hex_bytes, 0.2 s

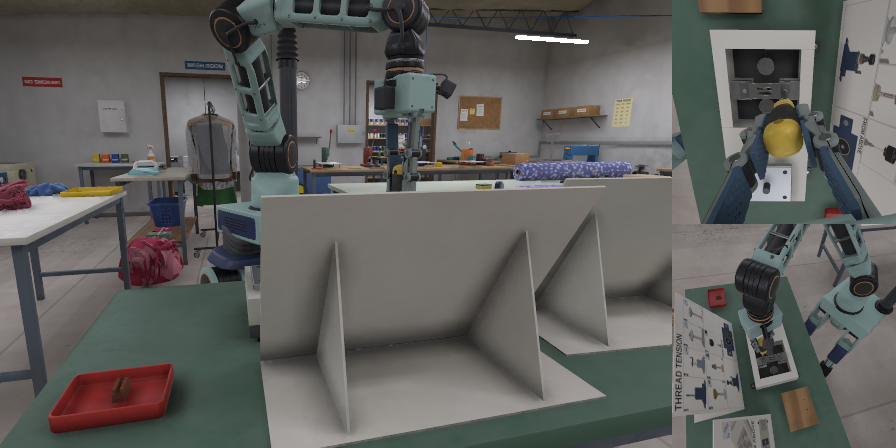R 115 75 722, 0 100 0, 49 0 -87, 30. Base. Camera 318, 0 20 98, 100 0 0

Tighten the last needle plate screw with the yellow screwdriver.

7F18148018017FADB8FD8800800800
